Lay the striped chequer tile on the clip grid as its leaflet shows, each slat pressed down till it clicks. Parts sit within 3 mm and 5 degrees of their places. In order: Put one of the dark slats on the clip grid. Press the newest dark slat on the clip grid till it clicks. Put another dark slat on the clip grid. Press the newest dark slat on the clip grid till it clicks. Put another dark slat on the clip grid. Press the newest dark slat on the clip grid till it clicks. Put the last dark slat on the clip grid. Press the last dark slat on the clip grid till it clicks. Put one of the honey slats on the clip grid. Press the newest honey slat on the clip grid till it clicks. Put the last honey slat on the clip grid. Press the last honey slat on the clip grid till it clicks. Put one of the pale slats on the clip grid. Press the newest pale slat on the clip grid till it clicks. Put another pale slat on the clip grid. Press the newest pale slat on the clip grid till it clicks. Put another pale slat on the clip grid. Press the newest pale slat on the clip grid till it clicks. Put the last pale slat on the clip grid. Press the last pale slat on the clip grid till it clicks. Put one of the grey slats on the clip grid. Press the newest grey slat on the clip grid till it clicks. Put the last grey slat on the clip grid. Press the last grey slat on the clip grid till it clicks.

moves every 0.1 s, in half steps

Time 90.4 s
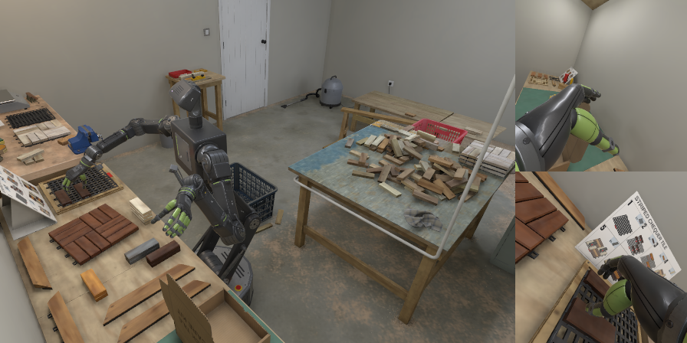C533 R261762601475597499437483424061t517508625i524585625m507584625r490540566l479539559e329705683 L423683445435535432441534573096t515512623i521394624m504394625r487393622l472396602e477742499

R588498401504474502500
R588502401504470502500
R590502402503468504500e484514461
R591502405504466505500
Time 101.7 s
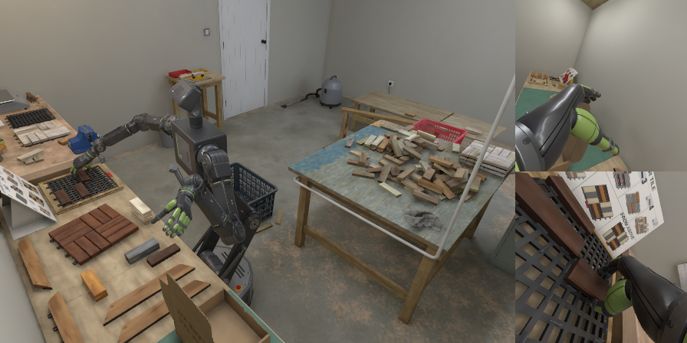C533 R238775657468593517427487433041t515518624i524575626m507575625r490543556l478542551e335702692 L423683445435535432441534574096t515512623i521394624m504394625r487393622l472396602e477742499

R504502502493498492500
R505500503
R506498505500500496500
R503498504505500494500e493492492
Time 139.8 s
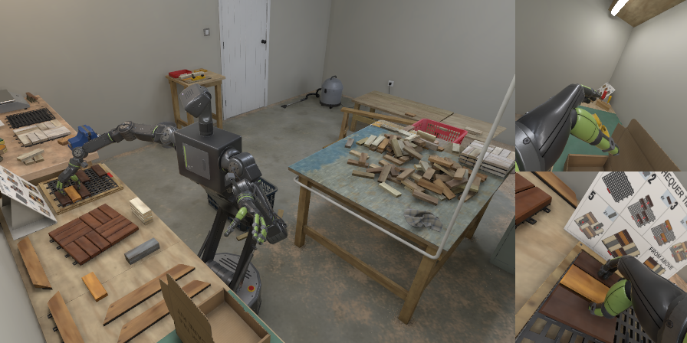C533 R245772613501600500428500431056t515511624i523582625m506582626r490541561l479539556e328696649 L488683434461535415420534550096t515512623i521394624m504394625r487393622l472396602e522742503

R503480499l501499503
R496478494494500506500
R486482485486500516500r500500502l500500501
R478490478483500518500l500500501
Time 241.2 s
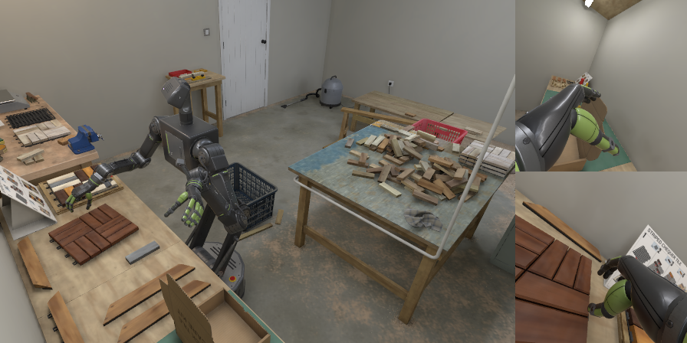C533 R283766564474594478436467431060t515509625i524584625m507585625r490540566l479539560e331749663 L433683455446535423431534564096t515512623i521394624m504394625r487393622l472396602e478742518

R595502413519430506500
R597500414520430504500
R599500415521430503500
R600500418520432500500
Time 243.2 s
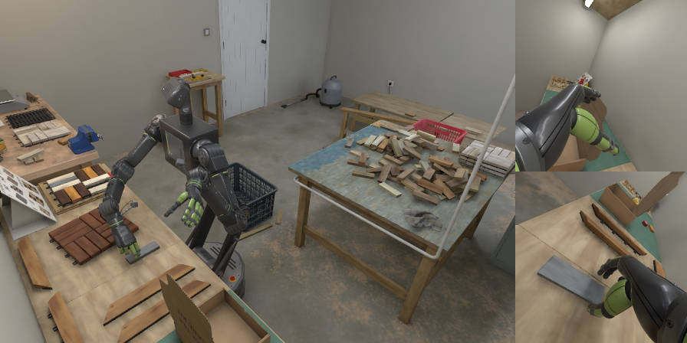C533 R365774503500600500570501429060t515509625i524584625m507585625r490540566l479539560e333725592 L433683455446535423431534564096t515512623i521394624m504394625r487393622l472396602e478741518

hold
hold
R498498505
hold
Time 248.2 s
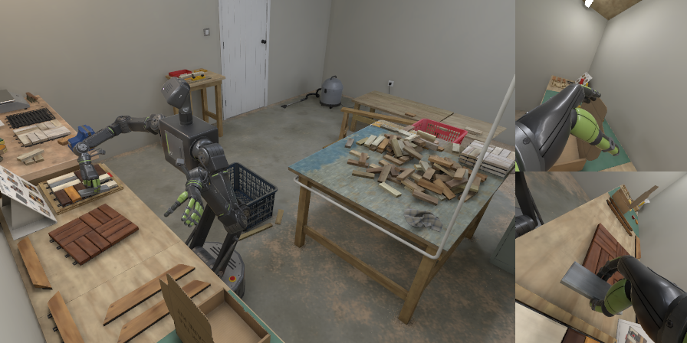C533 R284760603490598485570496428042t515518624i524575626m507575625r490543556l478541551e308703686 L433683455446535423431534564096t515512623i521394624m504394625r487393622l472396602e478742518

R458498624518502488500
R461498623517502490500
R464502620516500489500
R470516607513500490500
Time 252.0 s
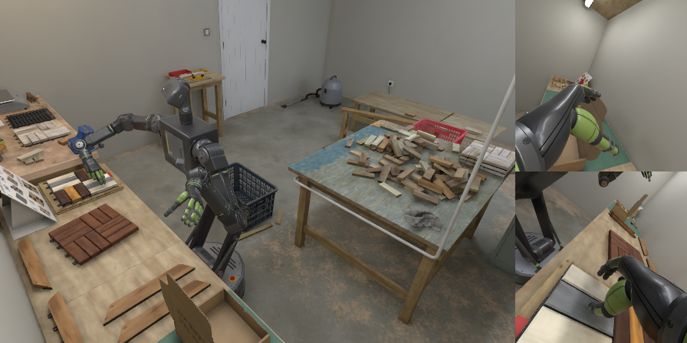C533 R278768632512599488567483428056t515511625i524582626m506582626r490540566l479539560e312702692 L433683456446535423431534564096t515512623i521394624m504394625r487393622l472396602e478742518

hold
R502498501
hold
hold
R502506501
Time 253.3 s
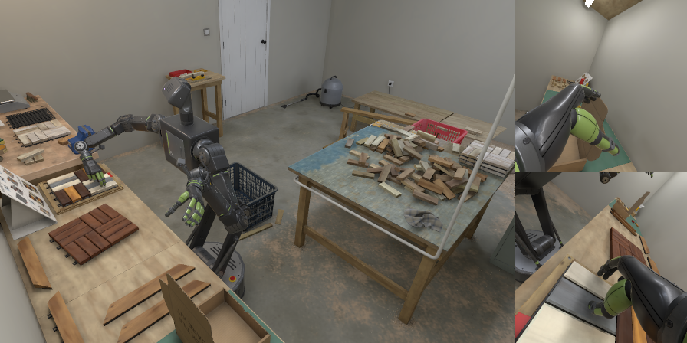C533 R278771632510599489567485428054t516513624i524582626m506582626r490540566l479539560e311703691 L434683456446535423431534564096t515512623i521394624m504394625r487393622l472396602e478742518

R503530499t498498500
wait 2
R504528500
hold
Rt497497502
R503508499497498497500t497494502i500502500m500502500
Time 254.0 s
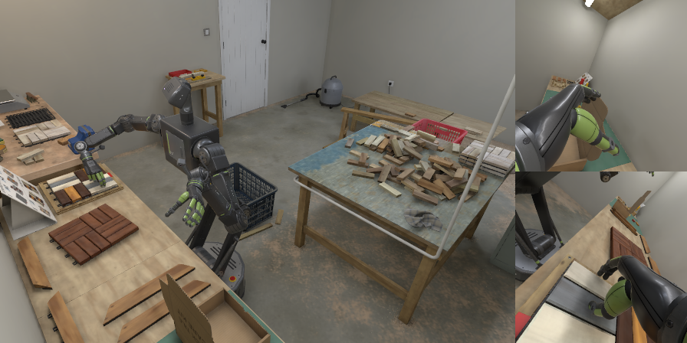C533 R278771632509599489567486428054t516513624i524582626m506582626r490540566l479539560e312703691 L434683456446535423431534564096t515512623i521394624m504394625r487393622l472396602e478742518

R503472499498500499500t497493502
R500436500498502505500t497493501
R504410502497500516500t500499500
R508406501496500524500t502502499
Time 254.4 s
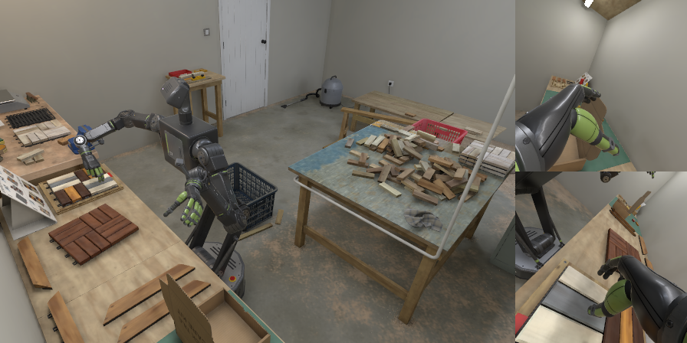C533 R277760632503599489568490428063t513506626i524584626m506584626r490540566l479539560e314696696 L432683456446535423431534564096t515512623i521394624m504394625r487393622l472396602e478742518

R511408500495500526500t502503499
R509422500496500520500
R504442500
R500466500499500502500
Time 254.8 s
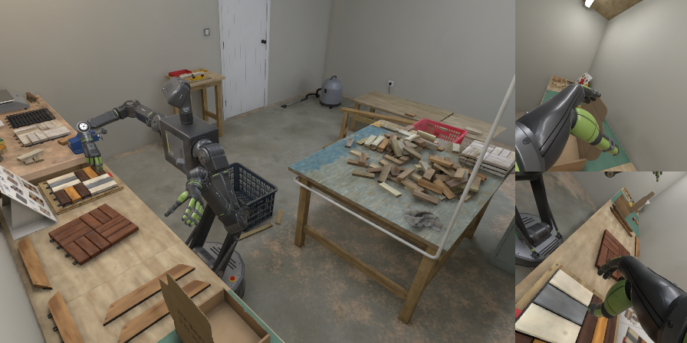C533 R278744632489599487569498427060t515509625i524584626m506584626r490540566l479539560e318685702 L433683456446535423431534564096t515512623i521394624m504394625r487393622l472396602e478742518

R500486500
hold
hold
hold
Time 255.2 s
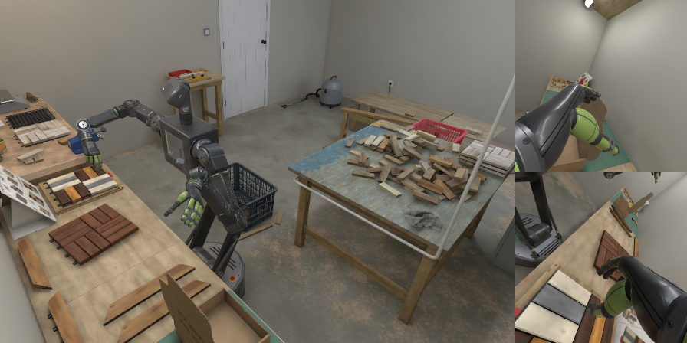C533 R278742632489599487569498428060t515509625i524584626m506584626r490540566l479539560e319684702 L433683456446535423431534564096t515512623i521394624m504394625r487393622l472396602e478742518

hold
hold
hold
hold
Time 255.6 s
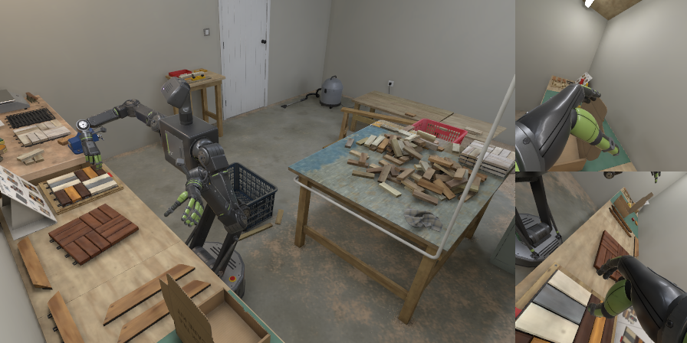C533 R278742632489599487569498428060t515509625i524584626m506584626r490540566l479539560e319684702 L433683456446535423431534564096t515512623i521394624m504394625r487393622l472396602e478742518

hold
hold
hold
hold
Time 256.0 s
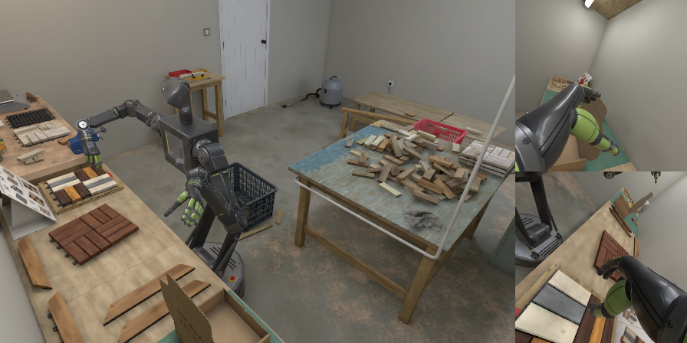C533 R278742632489599487569498428060t515509625i524584626m506584626r490540566l479539560e319684702 L433683456446535423431534564096t515512623i521394624m504394625r487393622l472396602e478742518

done
